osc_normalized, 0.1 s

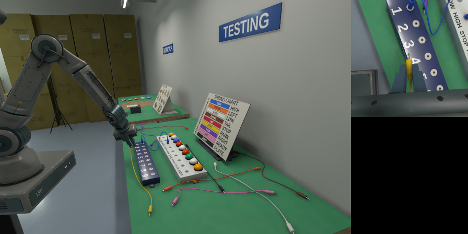R 468 253 98, 17 40 -90, 98 2 19, 10. Base. Camera 718 -691 514, -1 96 -28, 100 -1 -6

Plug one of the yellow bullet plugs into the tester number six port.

[0.022, -0.015, 0.074, -0.098, -0.044, 0.038, 0.99, 0.000, 0.000, 0.000]
